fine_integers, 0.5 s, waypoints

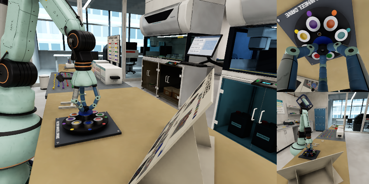R 152 -285 88, 1 -1 -100, 93 37 0, 23, tips 0 -20 146, 17 9 145, -16 9 145. Base. Camera -86 -878 328, 63 73 -27, 76 -65 4
15241,-28458,8824,17508,25963,-39,2295,0,-2047,14552,1734,937,14484,-1562,942,14473,0,0,0

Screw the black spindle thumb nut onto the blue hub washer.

15077,-28570,8701,28728,12466,3,799,0,-876,14041,407,24,13762,-157,-61,13672,1,4,-3
